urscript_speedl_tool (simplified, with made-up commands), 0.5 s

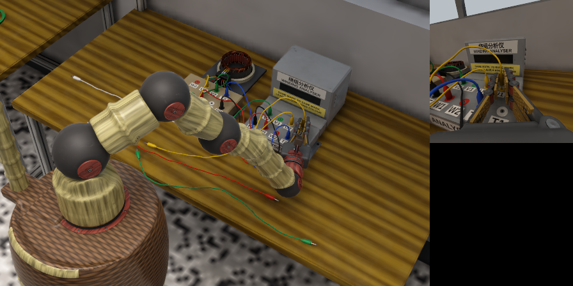R 308 1426 1421, 27 2 96, 96 1 -27, 10. Base. Camera 1511, 0 73 68, 100 -1 0

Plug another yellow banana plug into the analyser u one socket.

speedl(in_tool([-0.034, -0.004, -0.005, 0.00, -0.04, 0.00]), a=5)
rq_move(255)
set_base([0.000, 0.000, 0.000])
